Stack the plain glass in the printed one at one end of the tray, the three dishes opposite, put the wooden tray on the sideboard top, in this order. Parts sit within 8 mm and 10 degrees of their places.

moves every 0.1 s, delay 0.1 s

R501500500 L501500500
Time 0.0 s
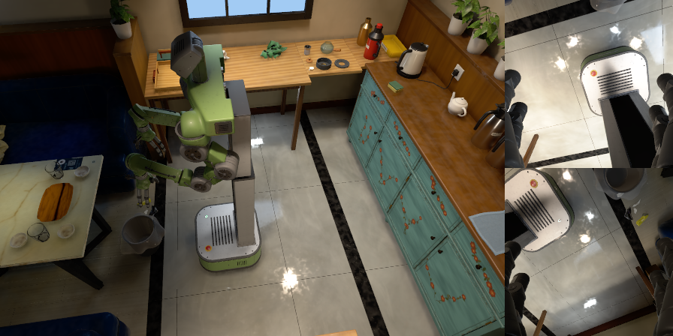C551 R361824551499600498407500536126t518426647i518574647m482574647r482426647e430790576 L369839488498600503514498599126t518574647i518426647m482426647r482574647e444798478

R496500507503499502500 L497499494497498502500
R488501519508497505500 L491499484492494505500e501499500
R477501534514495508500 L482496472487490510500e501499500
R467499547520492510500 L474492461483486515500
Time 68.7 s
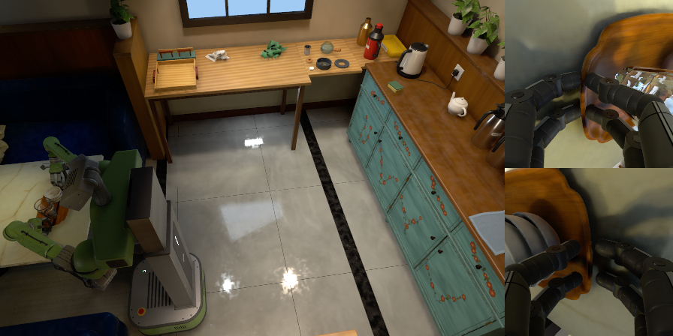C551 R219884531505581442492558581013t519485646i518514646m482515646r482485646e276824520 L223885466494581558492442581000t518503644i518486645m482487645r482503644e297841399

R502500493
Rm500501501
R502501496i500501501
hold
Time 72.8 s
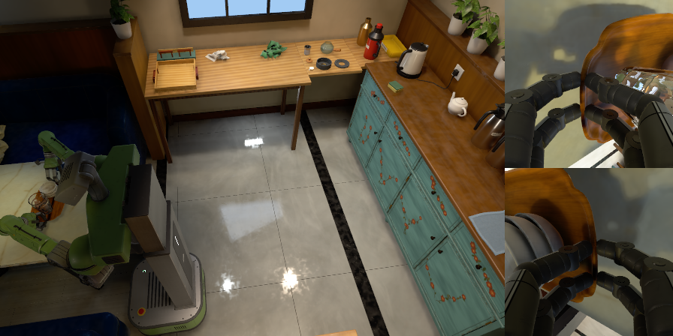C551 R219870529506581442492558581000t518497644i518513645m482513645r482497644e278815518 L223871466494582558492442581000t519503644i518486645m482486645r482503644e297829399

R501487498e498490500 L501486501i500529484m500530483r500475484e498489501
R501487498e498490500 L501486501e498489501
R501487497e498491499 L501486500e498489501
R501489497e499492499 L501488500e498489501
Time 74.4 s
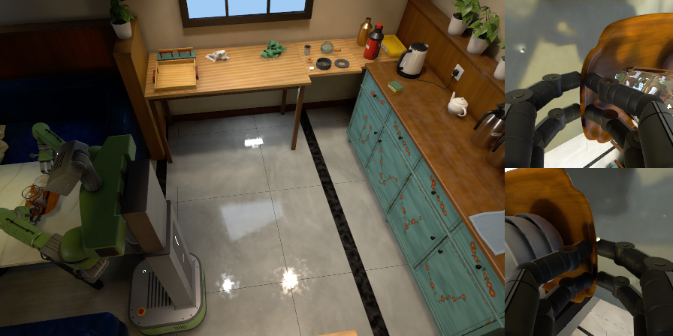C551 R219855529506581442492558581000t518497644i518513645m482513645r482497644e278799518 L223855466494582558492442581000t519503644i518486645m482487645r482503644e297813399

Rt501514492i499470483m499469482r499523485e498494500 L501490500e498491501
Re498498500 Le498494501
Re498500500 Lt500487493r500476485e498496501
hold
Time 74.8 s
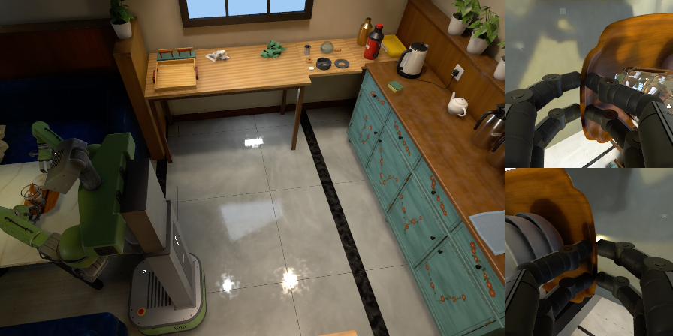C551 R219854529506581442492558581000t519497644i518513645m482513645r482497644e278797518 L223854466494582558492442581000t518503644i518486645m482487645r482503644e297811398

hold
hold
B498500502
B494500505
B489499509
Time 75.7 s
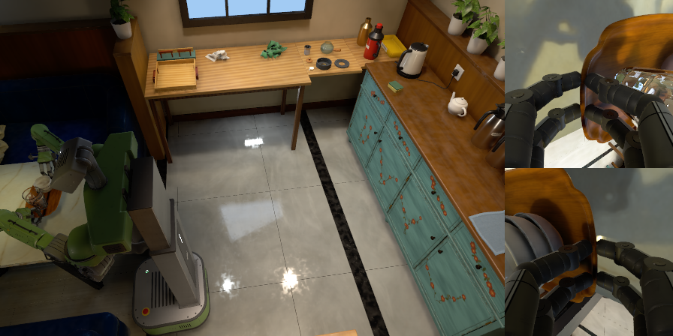C551 R222854523509581442488558580000t519497644i518513645m482513645r482497644e283797515 L229854461491582557488442581000t518503644i518486645m482487645r482503644e309811397

B465497530
B460497533
B456497537
B452496541
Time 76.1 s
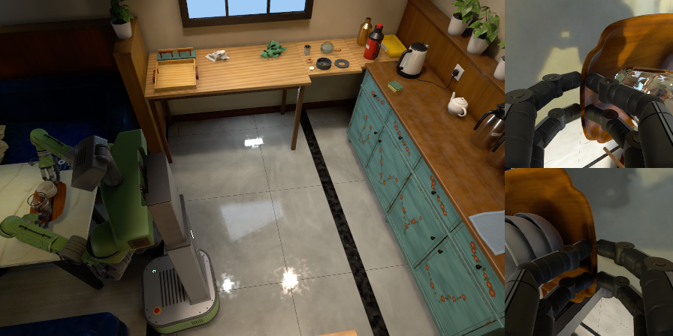C551 R228854514513581443482558579000t519497644i518513645m482513645r482497644e288797511 L240854453487582556482442579000t518503644i518486645m482487645r482503644e323811396

B448496544
B445495546
R502496498 B442495549
B438494552
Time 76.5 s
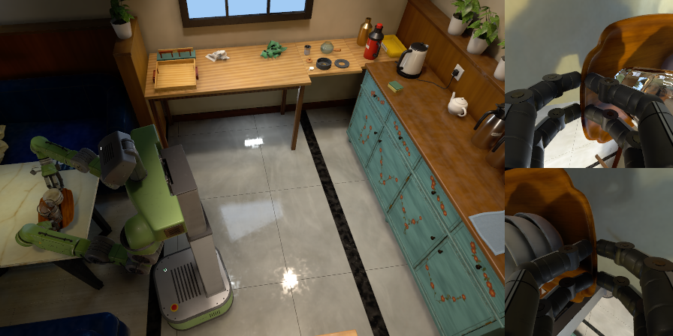C551 R242853500521581446470558575000t519497644i518513645m482513645r482497644e303797505 L262853440479581554470442576000t518503644i518486645m482487645r482503644e356811397

B435494555
B433494556
B431494558
B430493559
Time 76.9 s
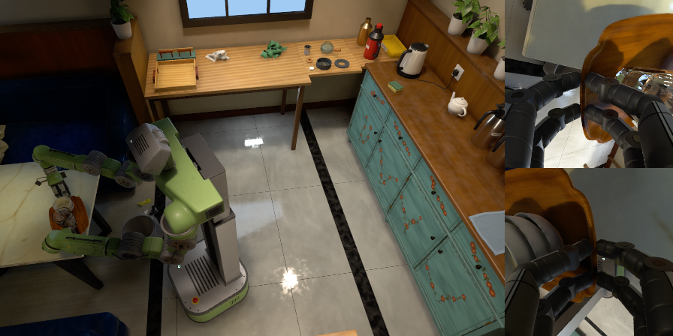C551 R259853486530581450458558569000t519497644i518513645m482513645r482497644e318797501 L289854431470582549458442570000t518503644i518486645m482487645r482503644e390811404

B428493561
B427493562
Rt500514493i499470483m499469482r499523486 B426493562
B426492563
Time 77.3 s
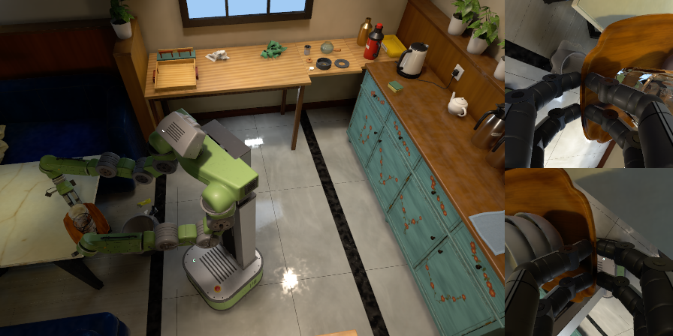C551 R280853474539581457446558560000t519497644i518513645m482513645r482497644e336797500 L320854425461582543446442561000t518503644i518486645m482487645r482503644e424811417

B425492563
B426492563
B426493562
L500496502 B428493561
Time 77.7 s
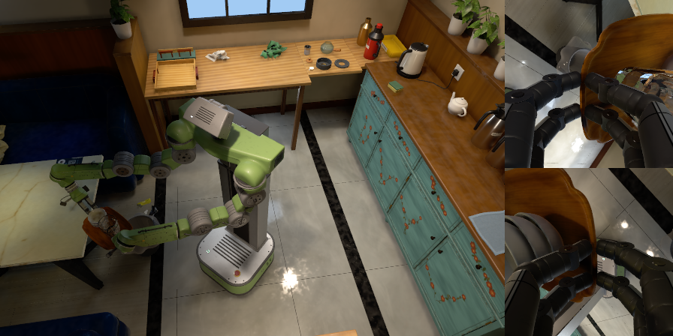C551 R301853467546581464436558550000t519497645i518513645m482513645r482497644e349797502 L348854426455582536436442551000t518503644i518486645m482487645r482503644e449811432

B429493560
B431493559
B432494558
B435494555
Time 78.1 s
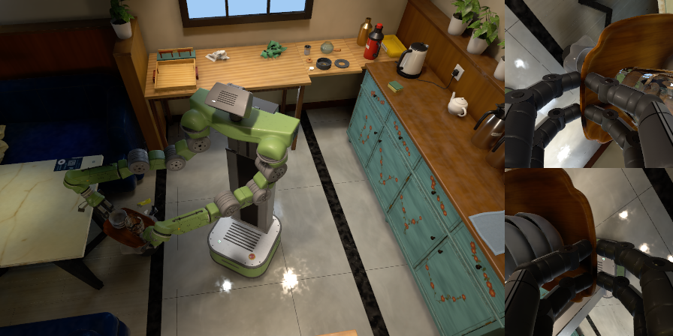C551 R328853463552581474427558536000t519497645i518513645m482513645r482497644e370797507 L383854432448582526427442537000t518503644i518486645m482487645r482503644e482811463

B437494553
B440495551
B444495548
B447496544
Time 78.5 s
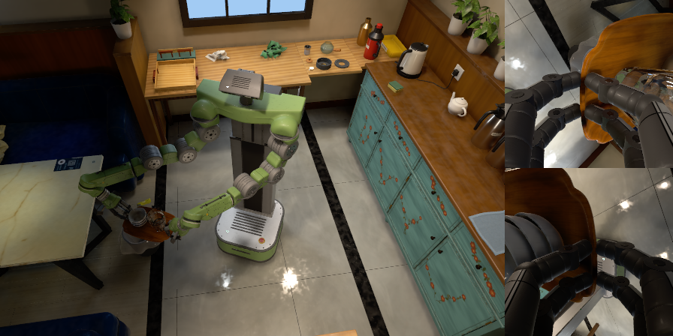C551 R348853464556581482422558524000t519497645i518513645m482513645r482497644e382797514 L408854442445582517422442525000t518503644i518486645m482487645r482503644e501811487

B450496541
B454497538
Li499530483m499531482 B459497535
B463497532
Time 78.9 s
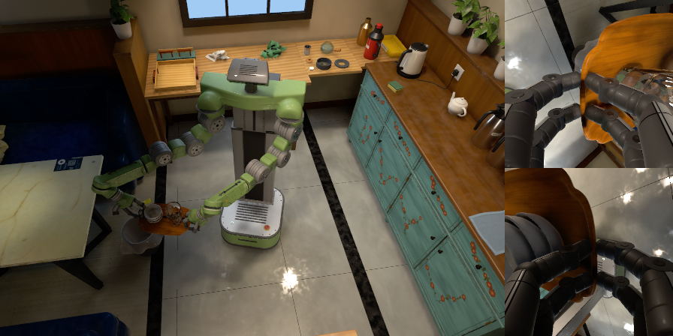C551 R364853467557581489420558515000t519497645i518513645m482513645r482497644e392797521 L426854453443582510420442515000t518503644i518486645m482487645r482503644e512811508

B467497528
B472498524
B477499519
B482499515
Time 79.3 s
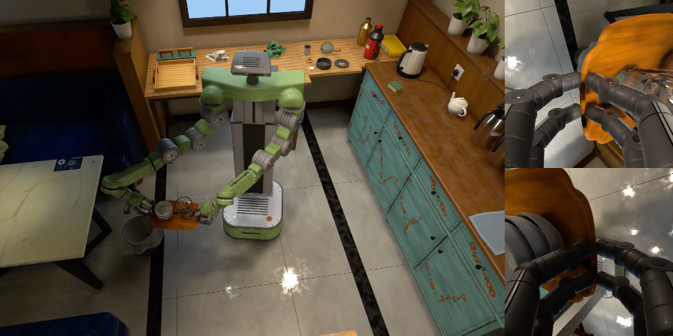C551 R374853470558581494419558508000t519497645i518513645m482513645r482497644e397797525 L437854461442582506419442508000t518503644i518486645m482487645r482503644e518811521

B487499511
B492500507
B497501503
B500503504
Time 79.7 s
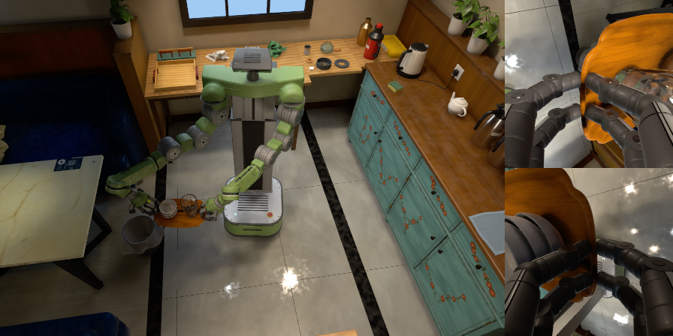C551 R378853471558581496419558506000t519497645i518513645m482513645r482497644e398797526 L440854464442582504419442506000t518503644i518486645m482487645r482503644e519811525

B502506509
B503511515
B505517521
B506522528
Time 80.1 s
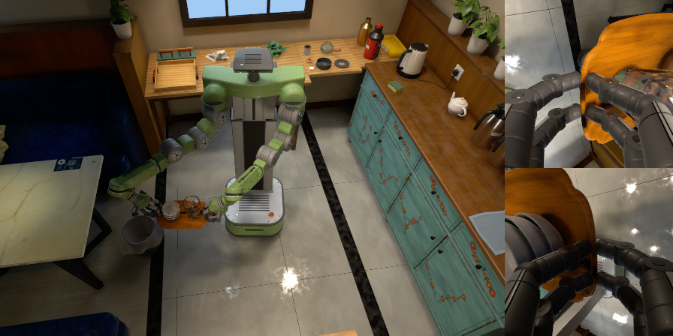C551 R385854466559581498419559503000t519497645i518513645m482513645r482497644e406797521 L448854461442582502418442503000t518503644i518486645m482487645r482503644e527811525

B507526534
Ri499470482m499469481r499523486 B508531539
B509535545
B510539551
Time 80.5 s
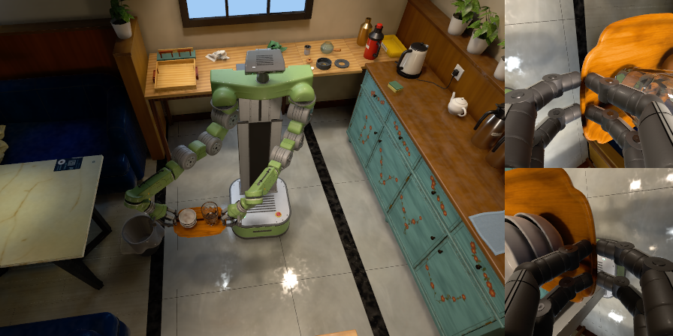C551 R408853453558581503419558496000t519497645i518513645m482513645r482497644e422797511 L471854453442582497418442496000t518503644i518486645m482487645r482503644e542811525

B511543555
Ri499470482m499469481r499523486 B511547560
B512550564
Ri499470482m499469481r499523486 B512553569
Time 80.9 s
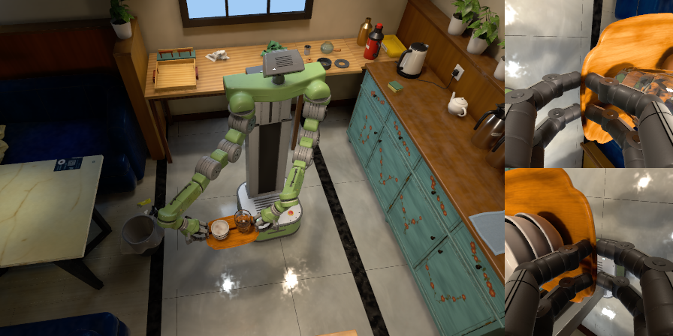C551 R458854432557581514421559481000t519497645i518513645m482513645r482497644e466797490 L520854445444582486421442480000t518503644i518486645m482487645r482503644e581811530

Ri499470483m499469482r499523487 B513557573
B513559575
B514561577
B514563580
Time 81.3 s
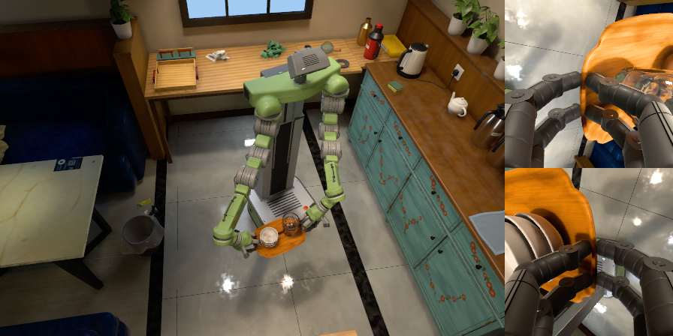C551 R521854421552581526428559464000t519497645i518513645m482513645r482497645e517797479 L578854447448582474427442463000t518503644i518486645m482487645r482503644e619811543

B514565583
B514565584
Li499530483m499531482r499476486 B515566585
B515566585
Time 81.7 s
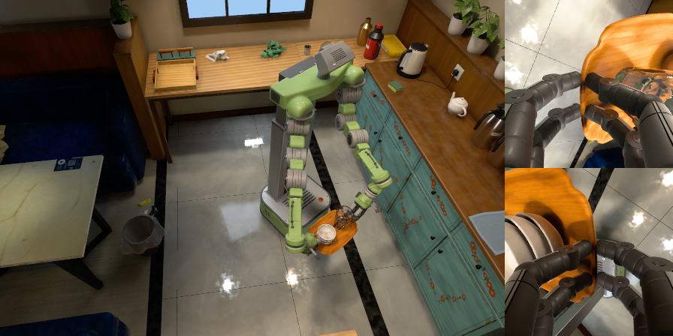C551 R584854424545581537437559449000t519497645i518513645m482513645r482497645e560797479 L634854462455582463437442448000t518503644i518486645m482487645r482503644e649811562

B514567585
B514567585
B514565583
B514563582
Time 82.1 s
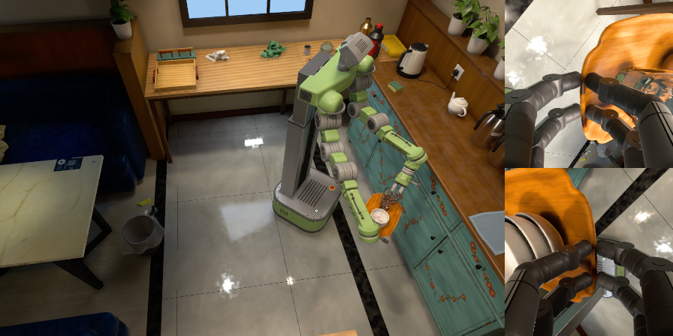C551 R662853448533581548455558433000t519497645i518513645m482513645r482497645e630797497 L700854499467582452454442432000t518503644i518486645m482487645r482503645e688811603

B514563581
B514561577
B514558574
B513556572
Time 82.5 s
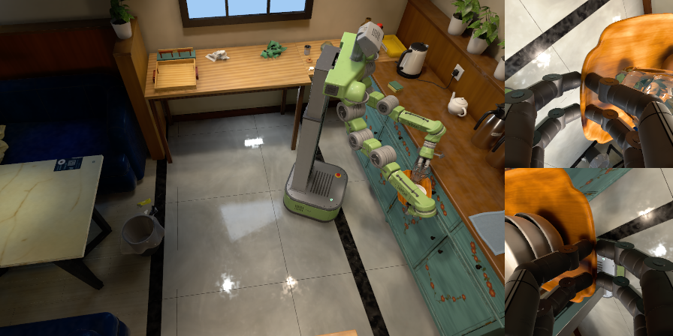C551 R714853480522581554470558425000t519497645i518513645m482513645r482497645e667797517 L740854538478582446470442424000t518503644i518486645m482487645r482503645e705811632

B512553569
B511550564
B511547560
B511543555
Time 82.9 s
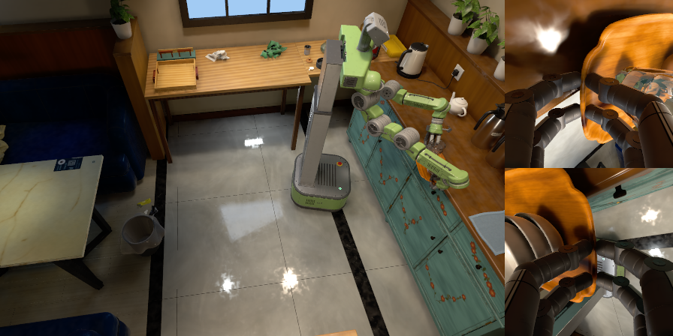C551 R761853527509581558488558420000t519497645i518513645m482513645r482497645e710797555 L773854589491582443488442419000t518503644i518486645m482487645r482503645e718811676

Ri499470482m499469481r499523486 B510538550
B509534544
B508530539
B507526533
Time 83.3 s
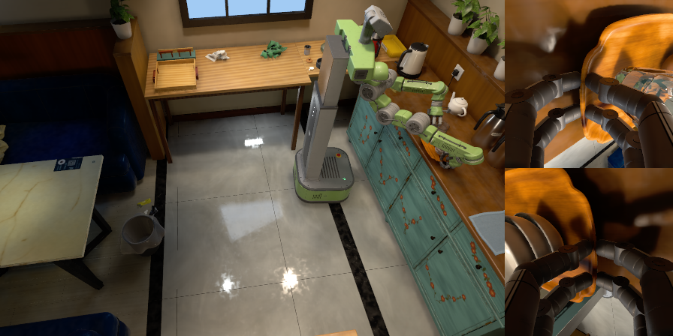C551 R783853557501581558499558419000t519497645i518513645m482513645r482497645e726797574 L787854620499581442499442419000t518503644i518486645m482487645r482503645e720811695

B506521527
B505516521
B503511515
B502506508
